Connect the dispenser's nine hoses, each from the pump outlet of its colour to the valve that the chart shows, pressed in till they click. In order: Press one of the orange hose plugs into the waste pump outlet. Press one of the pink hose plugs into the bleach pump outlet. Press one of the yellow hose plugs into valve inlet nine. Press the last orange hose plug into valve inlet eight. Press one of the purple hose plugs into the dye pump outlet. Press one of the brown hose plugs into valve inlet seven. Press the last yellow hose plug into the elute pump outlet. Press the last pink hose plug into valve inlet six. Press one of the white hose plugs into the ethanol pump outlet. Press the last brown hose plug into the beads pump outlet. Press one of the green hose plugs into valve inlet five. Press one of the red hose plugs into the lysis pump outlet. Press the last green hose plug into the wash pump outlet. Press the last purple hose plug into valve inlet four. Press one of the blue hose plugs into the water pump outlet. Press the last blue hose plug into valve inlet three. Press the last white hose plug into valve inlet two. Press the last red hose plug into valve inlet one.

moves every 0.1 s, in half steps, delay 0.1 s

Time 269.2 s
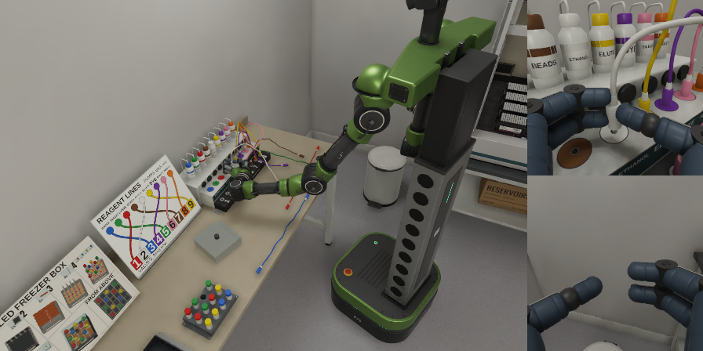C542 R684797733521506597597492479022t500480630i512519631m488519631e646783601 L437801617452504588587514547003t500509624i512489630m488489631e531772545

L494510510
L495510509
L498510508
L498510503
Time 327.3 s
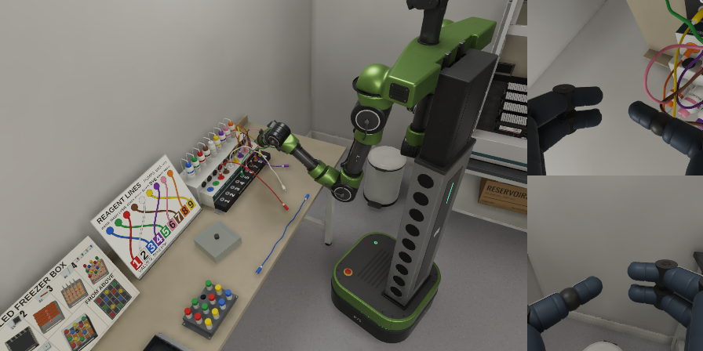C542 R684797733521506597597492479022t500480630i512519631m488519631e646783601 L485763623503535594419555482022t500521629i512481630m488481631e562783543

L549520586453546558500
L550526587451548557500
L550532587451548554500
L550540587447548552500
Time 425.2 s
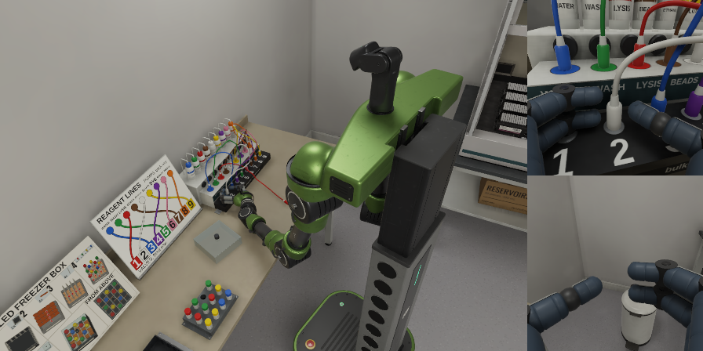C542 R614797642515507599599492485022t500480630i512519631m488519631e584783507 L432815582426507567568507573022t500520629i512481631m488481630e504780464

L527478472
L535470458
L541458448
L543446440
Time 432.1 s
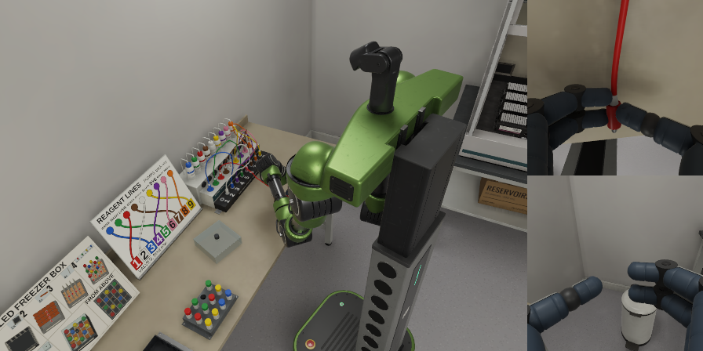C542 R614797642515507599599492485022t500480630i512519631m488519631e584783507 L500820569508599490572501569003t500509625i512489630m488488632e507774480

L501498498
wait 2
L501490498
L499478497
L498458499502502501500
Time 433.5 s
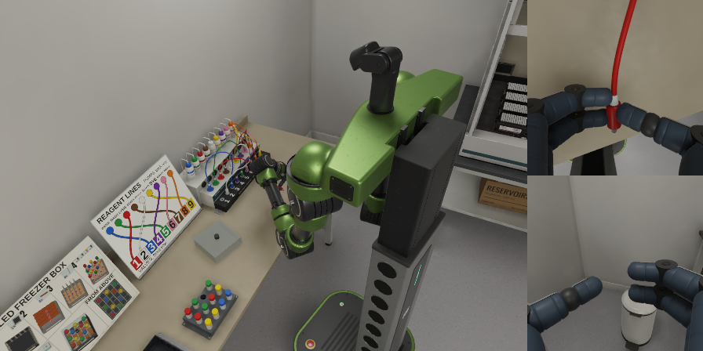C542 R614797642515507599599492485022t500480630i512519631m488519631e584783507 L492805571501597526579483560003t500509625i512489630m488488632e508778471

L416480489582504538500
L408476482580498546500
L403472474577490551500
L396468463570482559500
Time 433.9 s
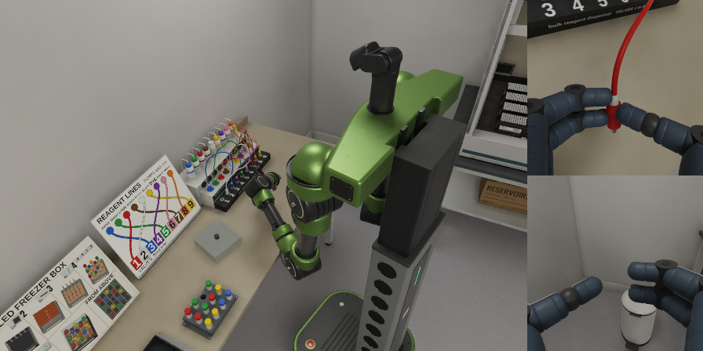C542 R614797642515506599599492485022t500480630i512519631m488519631e584783507 L478802570484575565584476548003t500509625i512489630m488488632e512783454

L393466454562476563500
L390466443555468568500
L390470435546464570500
L393480433535462566500
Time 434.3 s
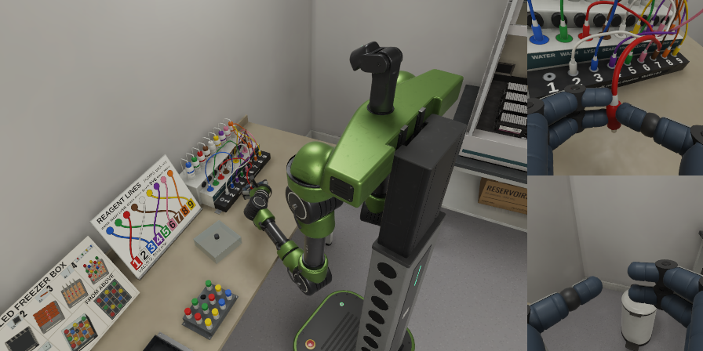C542 R614797642515506599599492485022t500480630i512519631m488519631e584783507 L461796564455539581584487553003t500509625i512489630m488488632e519784440

L400490442525462562500
L411508462516466552500
L422526490508472540500
L432542524503480525500t500486491i500515491m500518488
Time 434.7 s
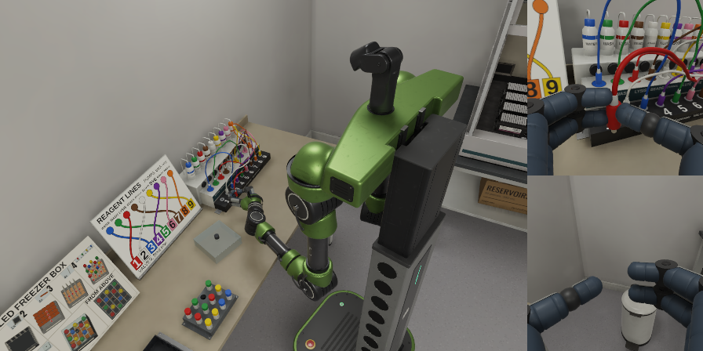C542 R614797641515506599599492485022t500480630i512519631m488519631e584783507 L444794556432510573573504568003t500509625i512489630m488488632e522784435

L441552551t500489494i500512493m500515490
L449558565i500513493m500516490
L455556566501498503500t500486491i500515491m500518488
L461548556t500484489i500516489m500519487
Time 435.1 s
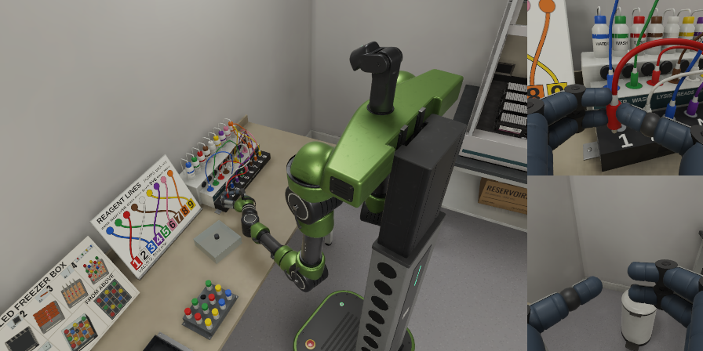C542 R613797642515507599599492485022t500480630i512519631m488519631e584783507 L434803563427503568568509573003t500509625i512489630m488488632e516784443

L471538543t500483488i500517488m500520486
L481526528
L487516518t500486491i500515491m500518488
Lt500489494i500512493m500515490
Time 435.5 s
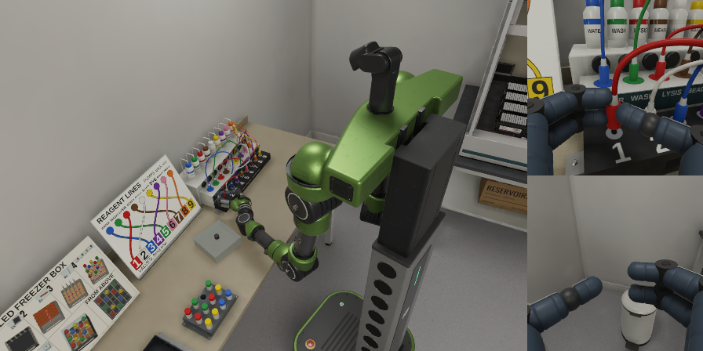C542 R614797642515507599599492485022t500480630i512519631m488519631e584783507 L429809570427502568568510573003t500509625i512489630m488488632e509783453

hold
hold
hold
L495506501500498500500
L491514504
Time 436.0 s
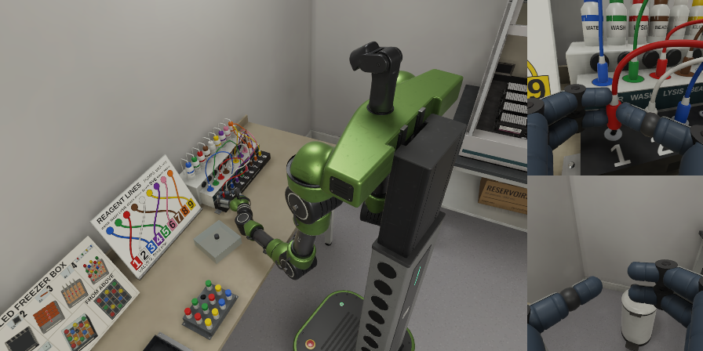C542 R614797642515507599599492485022t500480630i512519631m488519631e584783507 L429810571427502568568510573003t500509625i512489630m488488632e508782454

L487516506
L489516507
L491512506
L493510503
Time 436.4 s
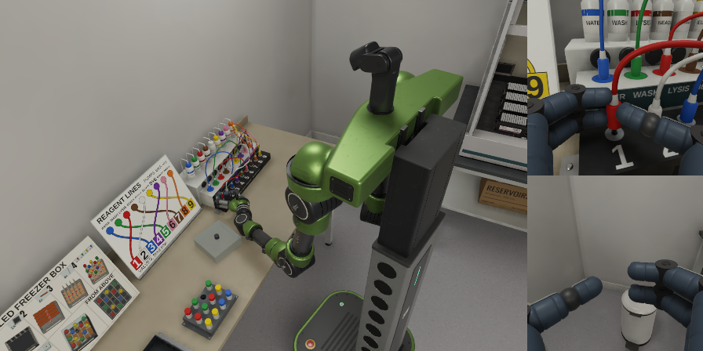C542 R614797642515507599599492485022t500480630i512519631m488519631e584783507 L427812572426502567567510573003t500509625i512489630m488488632e506782456

L496510502
L498510499
L501514498
L502520497t500488493i500513492m500516490
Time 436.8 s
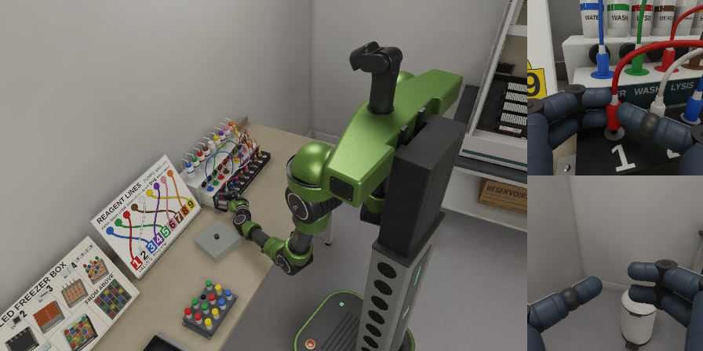C542 R614797642515507599599492485022t500480630i512519631m488519631e584783507 L426814573426502567567510573003t500509625i512489631m488488632e505781458

L499526497t500486491i500515490m500518488
L500534496t500484489i500517489m500520487
L500536496t500483488i500518488m500520486
L500540496
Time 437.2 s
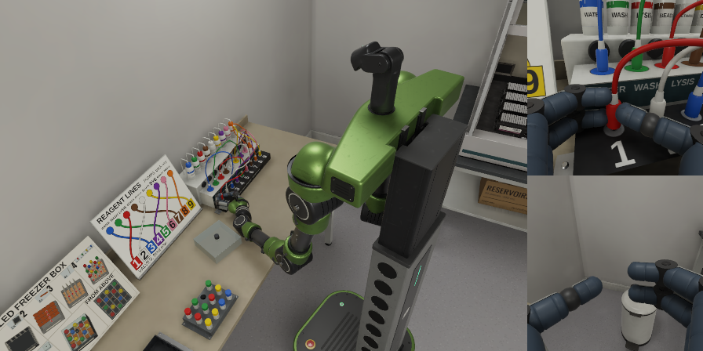C542 R614797641515506599599492485022t500480630i512519631m488519631e584783507 L426815573426501567567510573003t500509625i512489631m488488632e504781459

hold
hold
L501520494
L501508494
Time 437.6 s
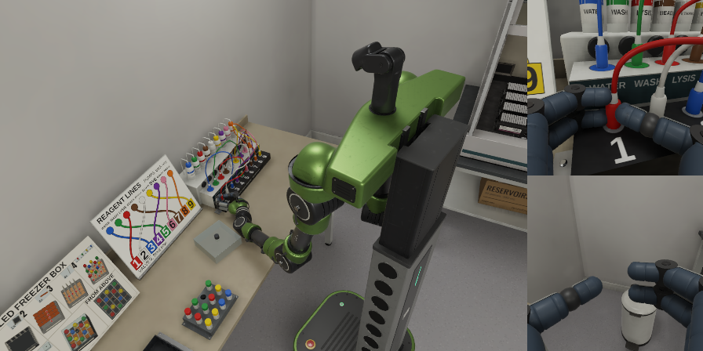C542 R614797641515506599599492485022t500480630i512519631m488519631e584783507 L426816573426501567567510573003t500509624i512489631m488488632e503780460

L500500496
L500496496
L500494496
hold
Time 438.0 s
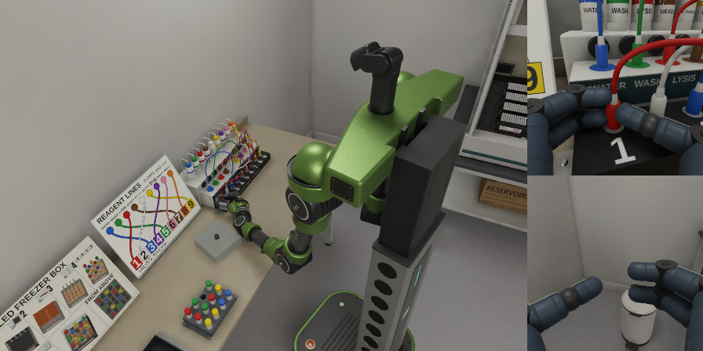C542 R614797642515507599599492485022t500480630i512519631m488519631e584783507 L426816573426503567567510573003t500509625i512489630m488488632e504781459

hold
L502496497t500486491i500515490m500518488
Lt500487492i500514491m500517489
Lt500485491i500516490m500519488
Lt500485489i500516489m500519487
Lt500490494i500511493m500513491
Lt500501501i500500498m500502496
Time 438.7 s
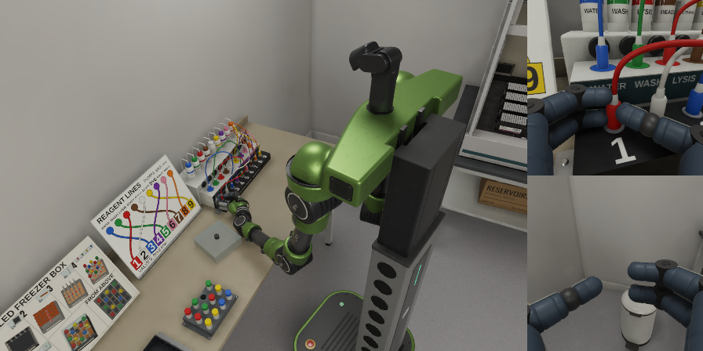C542 R614797642515507599599492485022t500480630i512519631m488519631e584783507 L426816573426503567567510573003t500509625i512489631m488488632e505781458

Lt500510504i500493500m500494498
Lt500511505i500492500m500493499
Lt500512504i500491500m500492499
Lt500506502i500496500m500496500
Lt500501500
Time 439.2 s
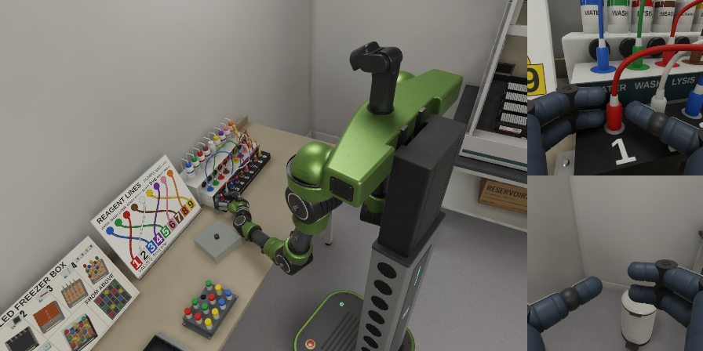C542 R614797641515507599599492485022t500480630i512519631m488519631e584783507 L426815573426502567567510573020t500519629i512482631m488482631e505781458

hold
L503498495m500501500
L508496491
L515490483
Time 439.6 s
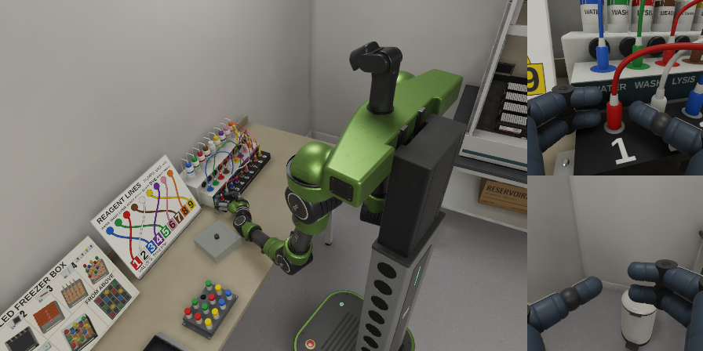C542 R614797642515507599599492485022t500480630i512519631m488519631e584783507 L426815573426503567567510573023t500521629i512480630m488481630e505781458

L522484476
L530472467
L537464455t500504500i500496500m500495500
L542452446t500508500i500492500m500491500
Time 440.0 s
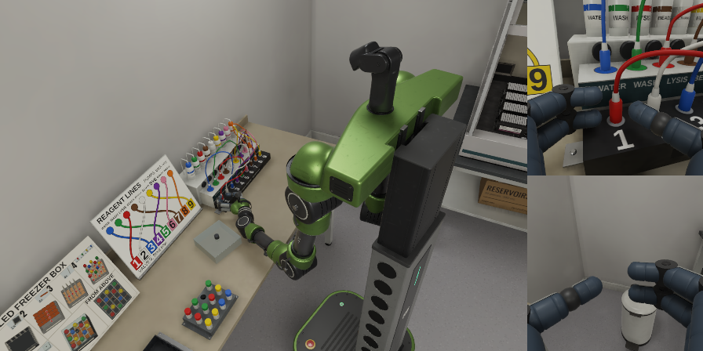C542 R614797642515507599599492485022t500480630i512519631m488519631e584783507 L430813569426503567567510573023t500521629i512480630m488481630e508782454

L546444436t500508500
L549434431
L551430428
L552424429
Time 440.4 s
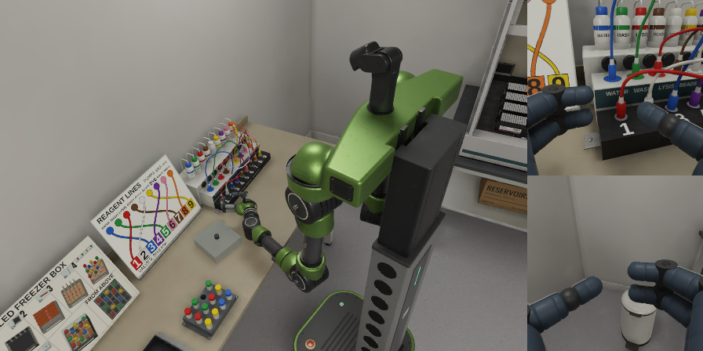C542 R614797642515506599599492485022t500480630i512519631m488519631e584783507 L437804559426503567567510573038t500529630i512473630m488473630e516784443

L553422432
L556422435
L555422440
L550430448
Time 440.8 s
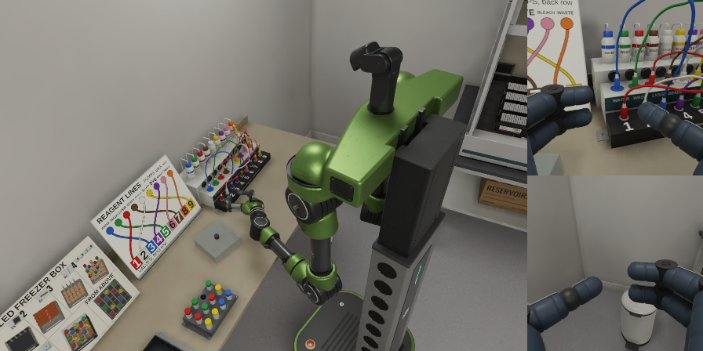C542 R614797642515506599599492485022t500480630i512519631m488519631e584783507 L445792549426503567567510573039t500529630i512473630m488472630e525784431

L542438458
L530454469
L522468478
L513482487
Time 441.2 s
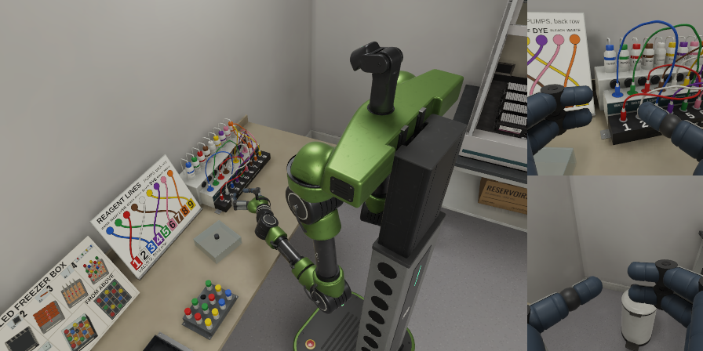C542 R614797641515506599599492485022t500480630i512519631m488519631e584783507 L452783542426503567567510573039t500529630i512473630m488472630e531782422

hold
hold
hold
hold
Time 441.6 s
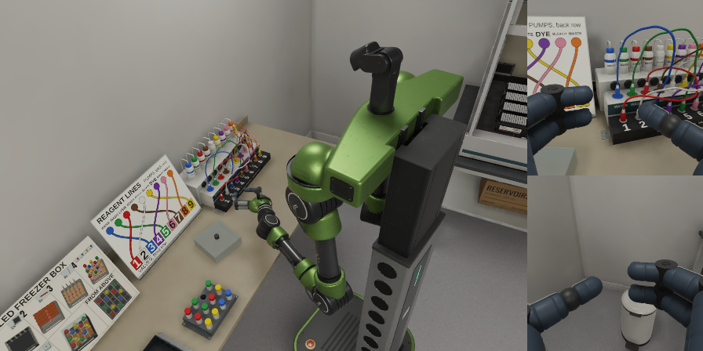C542 R614797641515506599599492485022t500480630i512519631m488519631e584783507 L453781541426503567567510573039t500529630i512473630m488472630e532781421

hold
hold
hold
hold
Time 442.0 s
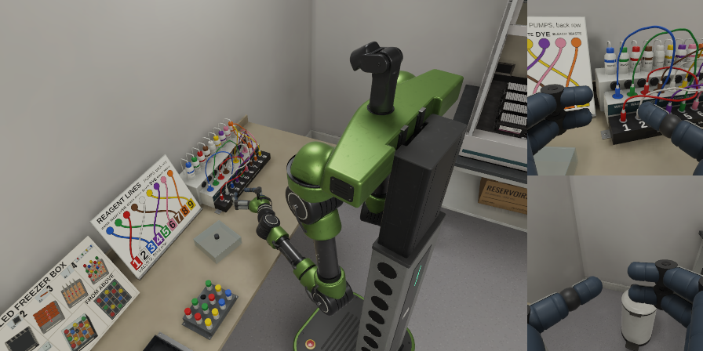C542 R614797641515507599599492485022t500480630i512519631m488519631e584783507 L453781541426502567567510573039t500529630i512473630m488472630e532781421

hold
hold
hold
hold
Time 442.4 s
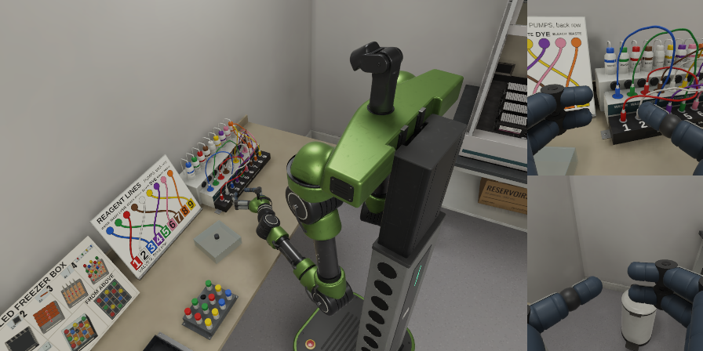C542 R614797641515507599599492485022t500480630i512519631m488519631e584783507 L453781541426502567567510573039t500529630i512473630m488472630e532781421

done
